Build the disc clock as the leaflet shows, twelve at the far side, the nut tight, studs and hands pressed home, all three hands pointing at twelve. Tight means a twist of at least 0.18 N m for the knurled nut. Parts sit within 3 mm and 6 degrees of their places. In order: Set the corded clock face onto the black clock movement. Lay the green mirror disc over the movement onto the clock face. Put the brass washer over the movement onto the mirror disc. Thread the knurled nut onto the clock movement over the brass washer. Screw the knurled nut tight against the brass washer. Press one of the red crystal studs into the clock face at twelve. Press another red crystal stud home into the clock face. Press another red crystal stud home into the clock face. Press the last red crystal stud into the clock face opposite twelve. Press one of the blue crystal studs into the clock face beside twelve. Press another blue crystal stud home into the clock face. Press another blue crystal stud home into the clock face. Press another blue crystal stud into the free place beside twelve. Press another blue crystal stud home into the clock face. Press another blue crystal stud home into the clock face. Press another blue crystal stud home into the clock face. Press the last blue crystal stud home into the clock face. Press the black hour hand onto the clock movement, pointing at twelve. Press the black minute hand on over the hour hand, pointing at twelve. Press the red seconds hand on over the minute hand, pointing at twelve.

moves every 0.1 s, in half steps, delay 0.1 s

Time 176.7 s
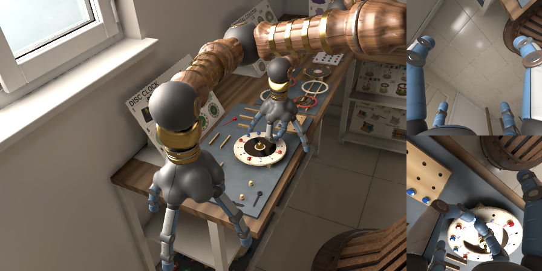C536 R544708515499600500437500422007t500487663i616500677m500514663r380500676e616620588 L477646371500600500548500588195t500610679i610500679m500390679r390500679e514592466

hold
Rt500504498m500494496
R502504499t500501499m500498499
R502498499t500499500m500501500
R502496499t500498500
R502492499t500498500m500502500
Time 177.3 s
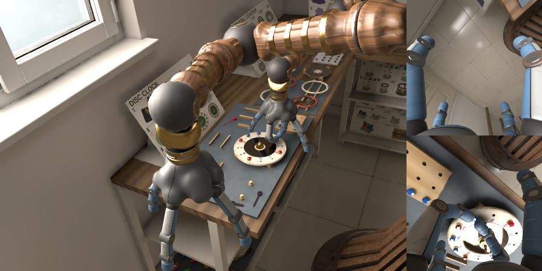C536 R544708515500600500437500422008t500486662i616500677m500514663r380500676e616620588 L477646371500600500548500588195t500610679i610500679m500390679r390500679e514592466

R502482499t500495500i511500494m500505500r490500494
R503476503t500496500i517500491r486500491
R512480525500502500500i519500489r485500490
R523486551500504500500i516500489r486500490
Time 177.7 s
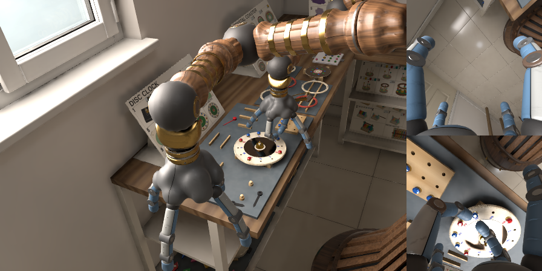C536 R545704516500600500437500422017t500482663i628500671m500518662r370500670e616619589 L477646371500600500548500588195t500610679i610500679m500390679r390500679e514592466

R535494581500506500500i513500490r488500490e564470537
R544498603500508500500i510500492r491500493
R550498614499508498500i506500495
R550498614499508498500i503500497r497500498
